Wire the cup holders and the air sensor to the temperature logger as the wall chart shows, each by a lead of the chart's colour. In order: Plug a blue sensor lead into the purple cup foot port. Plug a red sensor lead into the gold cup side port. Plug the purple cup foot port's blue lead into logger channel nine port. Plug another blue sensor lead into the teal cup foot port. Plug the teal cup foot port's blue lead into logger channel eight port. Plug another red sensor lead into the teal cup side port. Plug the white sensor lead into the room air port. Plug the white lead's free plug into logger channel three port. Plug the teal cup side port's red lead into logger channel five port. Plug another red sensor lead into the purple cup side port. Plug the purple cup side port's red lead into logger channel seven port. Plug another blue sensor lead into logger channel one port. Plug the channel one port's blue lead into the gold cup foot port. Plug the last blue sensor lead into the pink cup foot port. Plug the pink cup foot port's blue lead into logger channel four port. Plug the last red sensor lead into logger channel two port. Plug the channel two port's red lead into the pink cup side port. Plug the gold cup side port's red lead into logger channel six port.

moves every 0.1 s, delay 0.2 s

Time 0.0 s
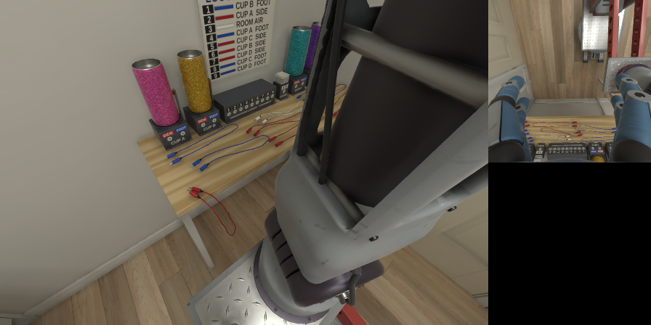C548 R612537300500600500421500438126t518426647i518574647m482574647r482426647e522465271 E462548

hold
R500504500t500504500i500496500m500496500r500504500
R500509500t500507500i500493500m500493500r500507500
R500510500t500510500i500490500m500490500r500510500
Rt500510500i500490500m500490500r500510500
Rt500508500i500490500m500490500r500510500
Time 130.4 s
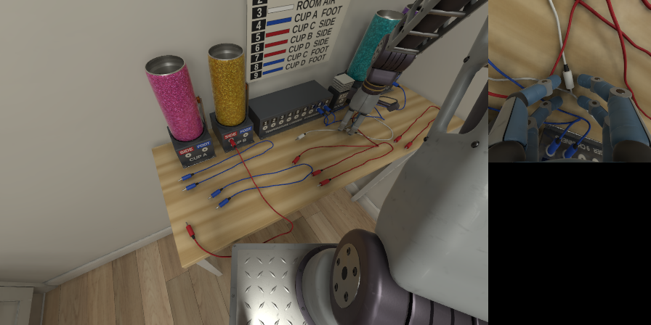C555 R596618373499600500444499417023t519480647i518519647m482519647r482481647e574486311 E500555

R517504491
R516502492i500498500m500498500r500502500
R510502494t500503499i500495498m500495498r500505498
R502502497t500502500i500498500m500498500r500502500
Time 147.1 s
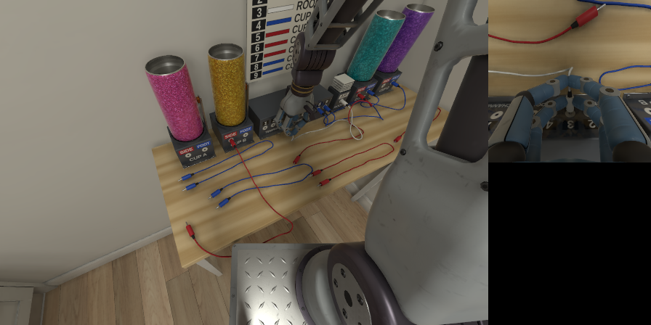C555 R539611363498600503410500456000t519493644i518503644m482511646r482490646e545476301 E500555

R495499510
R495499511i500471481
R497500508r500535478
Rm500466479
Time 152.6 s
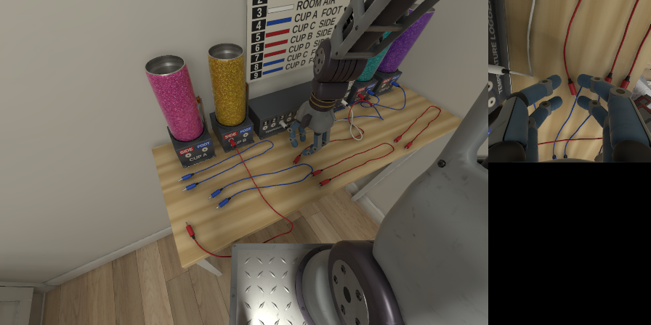C555 R548608342500600500561500421022t518481647i518519647m482519646r482481647e549469285 E500555

R500500500
hold
R500503500500497500500t500501500i500499500r500501500
R500509500500491500500t500505498i500493498m500493498r500507498
R500514501500484500500t500501500i500499500m500499500r500501500
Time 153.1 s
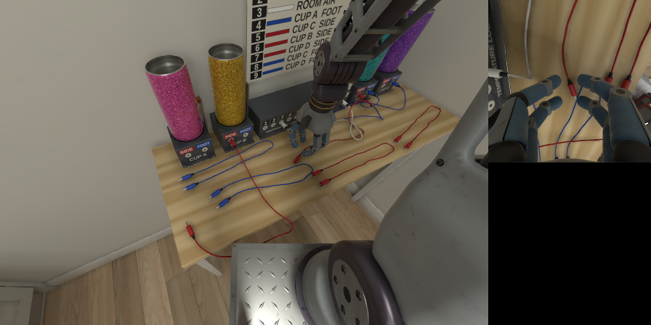C555 R548608342500600500561500421022t518481647i518519647m482519646r482481647e549469286 E500555

R500515501500480500500t500503499i500496499m500496499r500504499
R500515500500482500500t500499501i500502501m500501501r500499501
R500517500500488500500m500501501
R500518500500494500500t500501501i500499501m500499501r500501501
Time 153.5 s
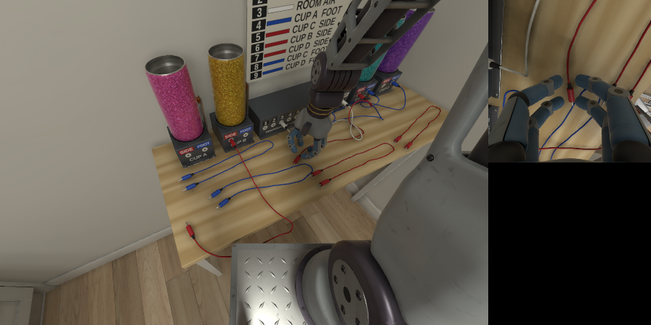C555 R548614342500600500578500438015t518484646i518515646m482516646r482484646e549471292 E500555

R500515500t500504500i500496500m500496500r500504500
R500510500t500505500i500495500m500495500r500505500
Rt500505498i500493497m500493497r500507497
Rt500512495i500483493m500483493r500518493
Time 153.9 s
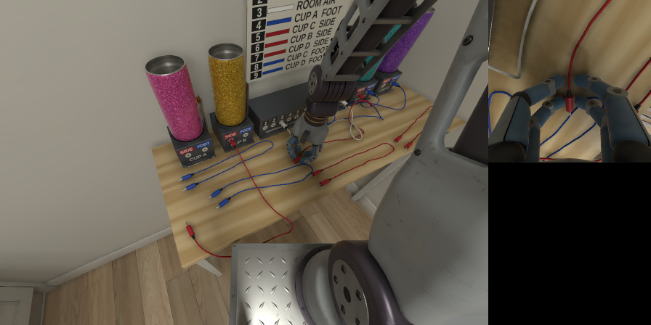C555 R548619343500600500582500442011t518487646i518513646m482514646r482486646e549474296 E500555

Rt500517492i500475487m500474487r500526487
Ri500480490
Rt500511495i500484492m500478490r500522490
Rt500514493i500480489m500474487r500526487
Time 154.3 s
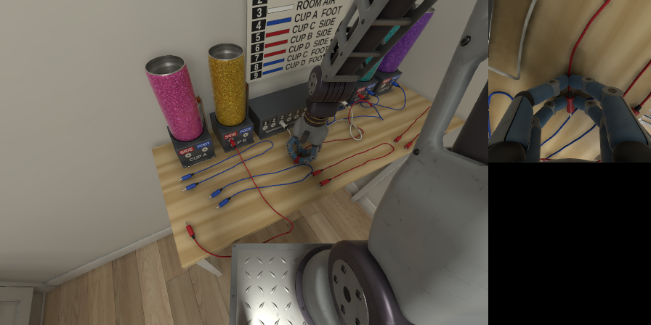C555 R548620343500600500582500442000t518493644i518505644m482511645r482489645e549474297 E500555

Rr500527486
R500497500501499500500t500515492m500473486
R501488500501498500500i500480488
R500482502500490499500
R499480505500480499500
R497481507500466500500
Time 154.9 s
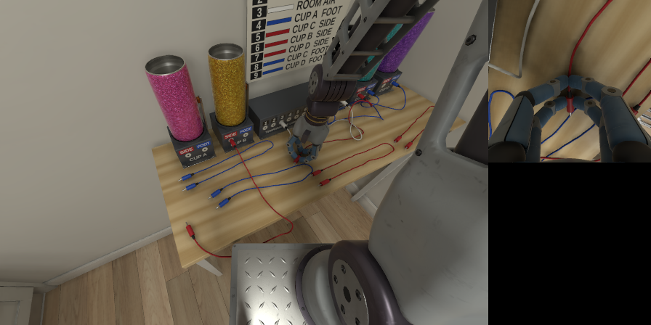C555 R548617343500600500583500444000t518493644i518505643m482511645r482489645e549472293 E500555

R497479509500455500500i500479488
R496480510500448500500
R497482510500446500500
R497485510500445500500
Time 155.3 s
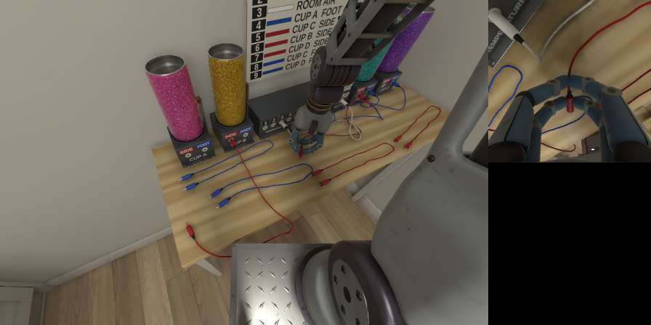C555 R547609346500600500600500492000t518493644i518505643m482511645r482489645e549470288 E500555

R498488509500445500500
R499491507500445500500
R501493506500445500500
R502494506500445499500
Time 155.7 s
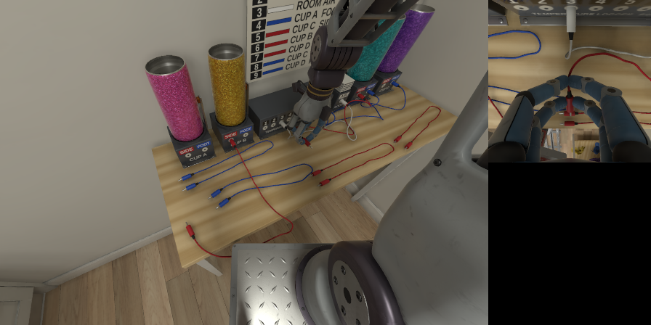C555 R546603349500600500578500563000t518493644i518505643m482511645r482489645e549469286 E500555

R503496506500445499500
R504498505500445500500
R506500505500446500500
R508501506500447500500
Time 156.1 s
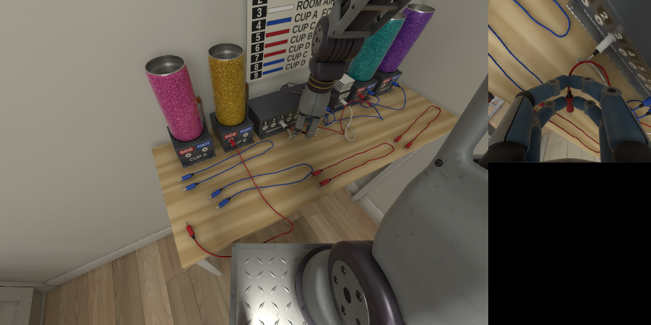C555 R547601352500600500512500599000t519493644i518505643m482511645r482489645e549469286 E500555

R509503506500447499500
R510504507500447499500
R510505508500447499500
R511507509500447500500r500528486
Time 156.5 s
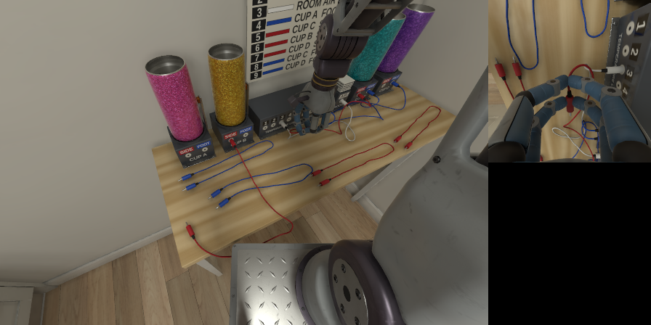C555 R550601354500600500441500581000t519493644i518505643m482511645r482489645e550470289 E500555

R511508510500447500500
R510510512500447499500
R509511514500448499500
R507512515500454499500m500472486
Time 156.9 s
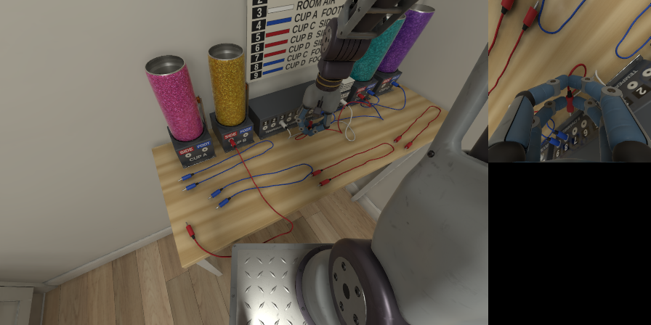C555 R554604358500600500402500520000t519493644i518504643m482511645r482489646e552472294 E500555

R505511513500462500500
R502510513500475500500r500528485
R499510512500487500500m500472485
R497507509
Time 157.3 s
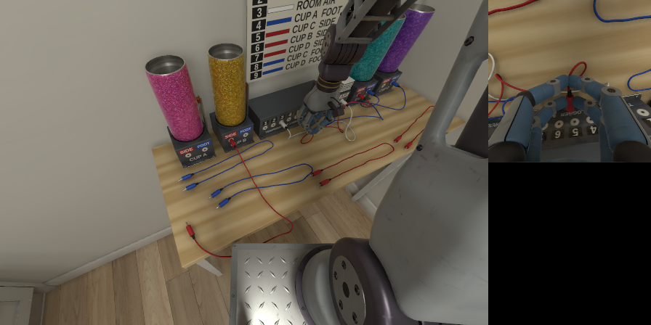C555 R557609364500600500408500461000t519493644i518504643m482511646r482489646e553476301 E500555

hold
hold
R500500500
hold
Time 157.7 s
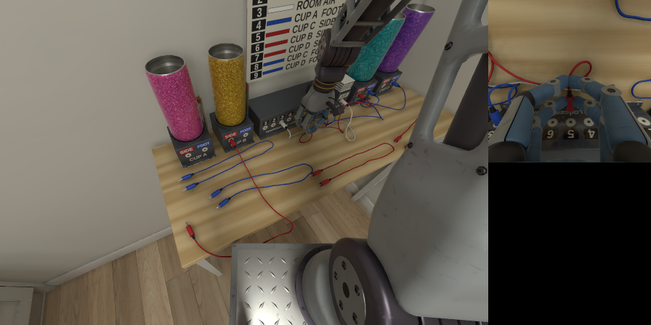C555 R556611366500600500410500455000t519493644i518504643m482511646r482489646e553477304 E500555

hold
R499499502502501501500
R497499504
R497499506502501501500
R496500507
R497499506
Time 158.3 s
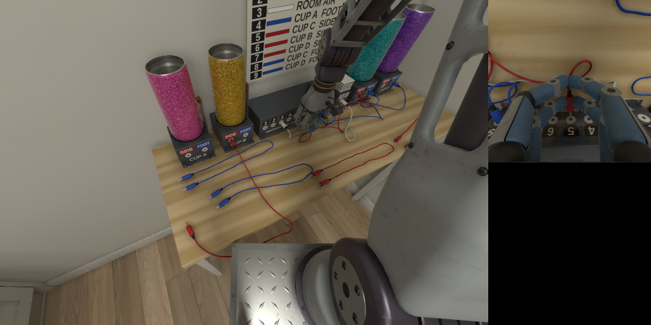C555 R555611368499600502410500456000t519493644i518504643m482511646r482489646e553477303 E500555

R497500506
R498500505
R498500504
hold
